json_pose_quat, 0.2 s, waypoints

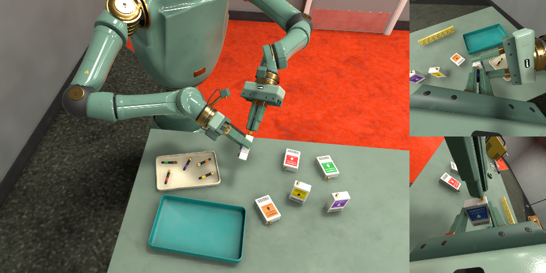R 585 -172 119, 86 36 -37, 49 -38 78, 44. L 572 -138 160, 39 -70 -59, -92 -27 -29, 7. Camera 942 -617 791, -51 42 -75, 63 78 1
{"right": {"position": [0.585, -0.172, 0.119], "rotation": [0.168, 0.634, 0.531, 0.536], "gripper": 0.044}, "left": {"position": [0.572, -0.138, 0.160], "rotation": [0.154, 0.673, -0.585, 0.425], "gripper": 0.007}}

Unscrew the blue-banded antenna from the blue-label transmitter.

{"right": {"position": [0.585, -0.173, 0.117], "rotation": [0.170, 0.634, 0.531, 0.536], "gripper": 0.034}, "left": {"position": [0.573, -0.137, 0.160], "rotation": [0.251, 0.796, -0.404, 0.374], "gripper": 0.000}}
